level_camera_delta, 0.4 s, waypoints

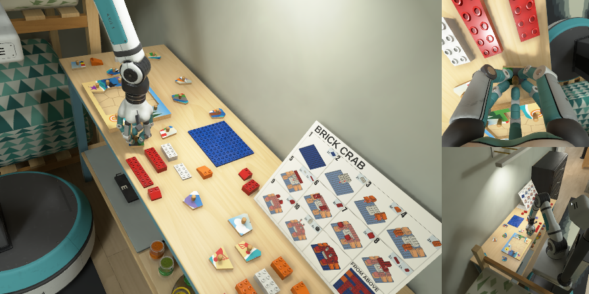R -158 761 845, 0 100 0, -79 0 61, 26, tips 0 -21 146, 21 -7 146, 12 16 147, -13 18 147, -19 -6 147. Base. Camera 792, 11 67 74, 99 -16 0

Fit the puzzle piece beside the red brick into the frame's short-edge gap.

R500506500500500500485t500508500i492503501m495494500r505493500l508503500 B500499500
